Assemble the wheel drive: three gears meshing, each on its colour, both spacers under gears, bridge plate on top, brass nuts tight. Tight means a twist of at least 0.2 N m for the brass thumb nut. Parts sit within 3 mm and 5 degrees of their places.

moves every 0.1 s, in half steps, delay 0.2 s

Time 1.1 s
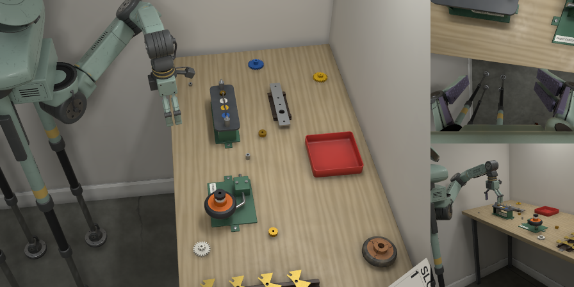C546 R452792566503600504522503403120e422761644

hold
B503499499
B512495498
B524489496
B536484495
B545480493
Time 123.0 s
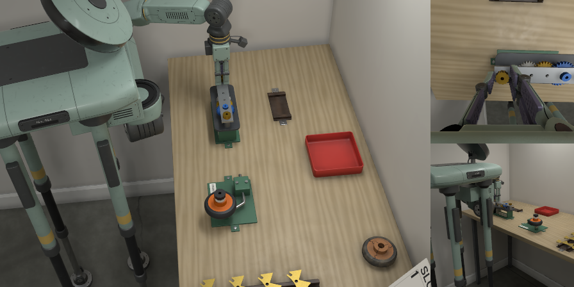C546 R489803615500600500521500402030e405763641

R500500500500386500500e500500500
R500500500500386500500e497494496
R498500499500384500500e498500499
R498500499500384500500e501504503
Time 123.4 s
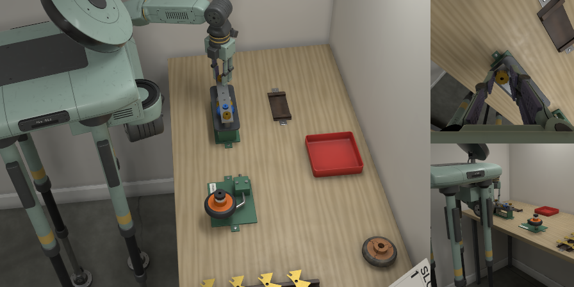C546 R489803615500600500586500450030e405763641

R500500500500390500500e504510506
R500500500500410500500e497494496
R500500500500436500484e497496496
R500500500500486500500
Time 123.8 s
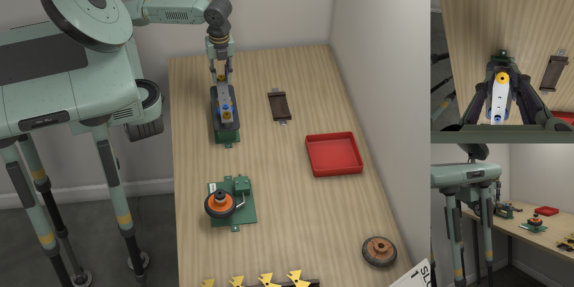C546 R489803615500600500596500527030e405763641

R502500501500536500500
R500500500500578500500e516530518
R500500500500602500500e511524514
R500500500500610500500e506512507
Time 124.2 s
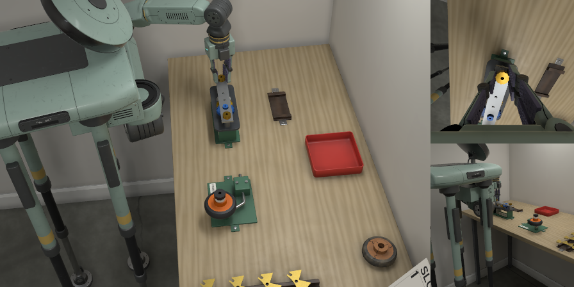C546 R489803615500600500596500527024e406765642

R502500501500612500500e502502501
R502500501500614500500e500498500
R502500501500612500500e502502501
R502500501500614500500e503506504
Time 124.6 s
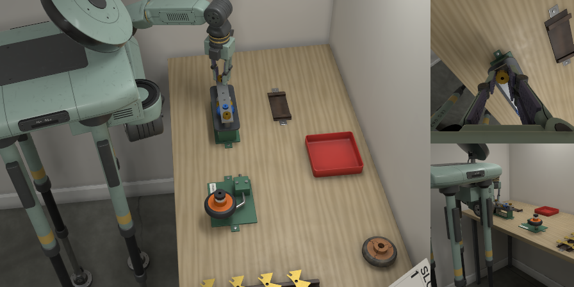C546 R489803615500600500586500449023e408768644

R502500501500614500500e500500500
R502500501500614500500e495492496
R502500501500614500500e495492496
R502500501500612500500e500500500
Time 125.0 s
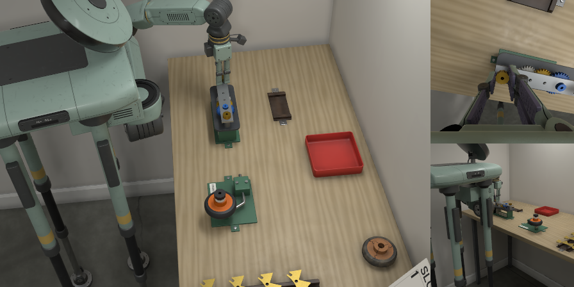C546 R489803615500600500520500402023e408768644

R503500499500616500500e503504504
R501500498500614500500e502500501
R501500498500612500500e500498500
R501500498500614500500e501504503
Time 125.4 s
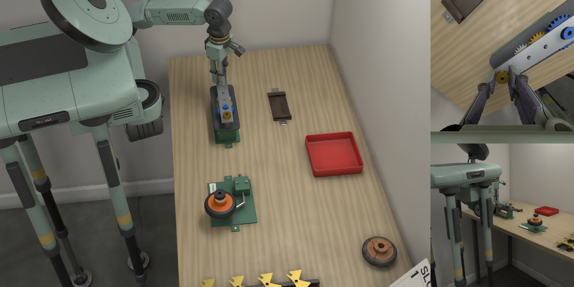C546 R489803615500600500450500414023e408768644

R501500498500616500500e503506504
R501500498500614500500e500500500
R500500500500614500500e498498499
R500500500500612500500e495492496
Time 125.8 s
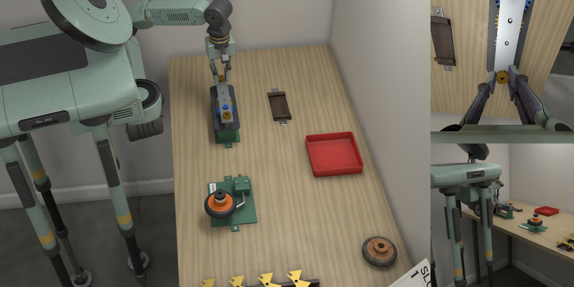C546 R489803615500600500401500489023e408768644

R500500500500612500500e499496497
R500500500500614500500e502502501
R500500500500614500500e500502500
R500500500500616500500e505510504
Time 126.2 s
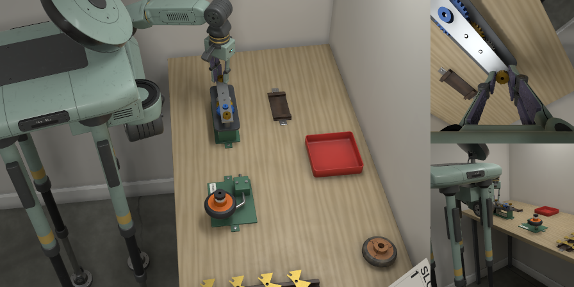C546 R489803615500600500424500565023e407768644

R500500500500610500500e508512506
R500500500500590500500e511518510
R500500500500568500500
R500500500500538500500
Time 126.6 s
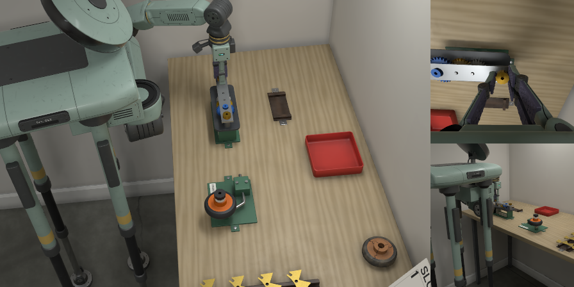C546 R489803615500600500494500600023e408770645

R500500500500514500500
hold
hold
R500500500500478500510
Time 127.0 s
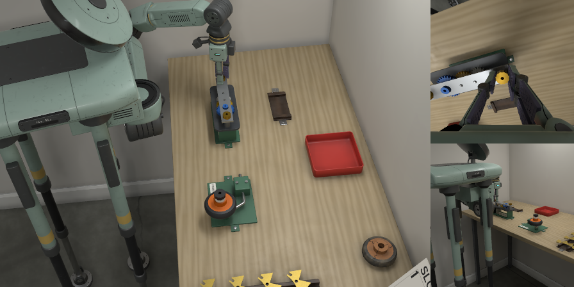C546 R489803615500600500518500598023e411773646

R500500500500450500506e483468485
R500498500500424500500
R500498500500406500500
R500500500500396500500e481464480
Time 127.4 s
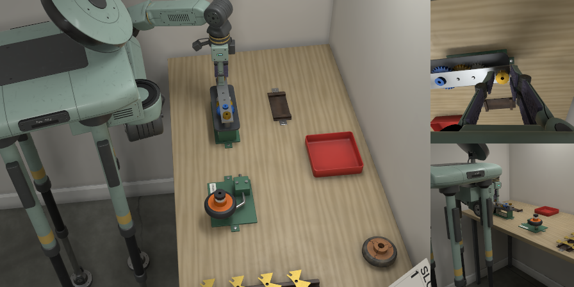C546 R489803615500600500495500600030e409770645

R500500500500396500500e493488492
R500500500500394500500e496496498
R500500500500396500500e498498499
R500500500500394500500e497494496
